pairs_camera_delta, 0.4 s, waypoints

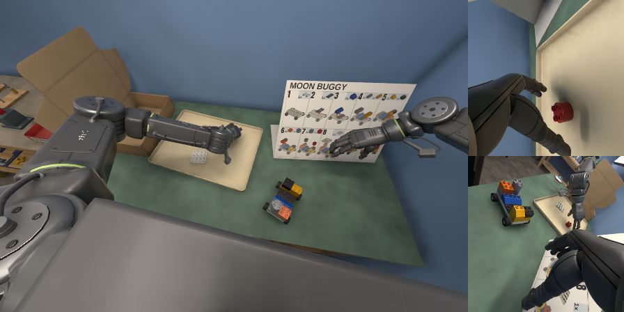R 376 -2 518, 0 52 86, -99 -10 6, 80, tips 13 -7 104, 18 85 106, 3 85 106, -11 86 102, -23 82 89. L -24 -80 681, -34 2 94, -81 49 -31, 81, tips 12 10 103, 20 -89 104, 5 -89 105, -9 -34 55, -18 -33 50. Camera 582, 0 -52 -86

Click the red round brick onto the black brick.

R: position x=+0 y=+0 z=+0 grip=+1 thumb thumb_x=+0 thumb_y=+0 thumb_z=+0 index index_x=+0 index_y=+1 index_z=+0 middle middle_x=+0 middle_y=+0 middle_z=+0 ring ring_x=+0 ring_y=+0 ring_z=+0 little little_x=-1 little_y=+3 little_z=-2 | L: position x=+0 y=-4 z=-5 rotation rx=-6.7 ry=+5.4 rz=+0.0 grip=-19 thumb thumb_x=+0 thumb_y=-13 thumb_z=+1 index index_x=+0 index_y=+12 index_z=+1 middle middle_x=+0 middle_y=+12 middle_z=+0 ring ring_x=+0 ring_y=+0 ring_z=+0 little little_x=+0 little_y=+0 little_z=+0
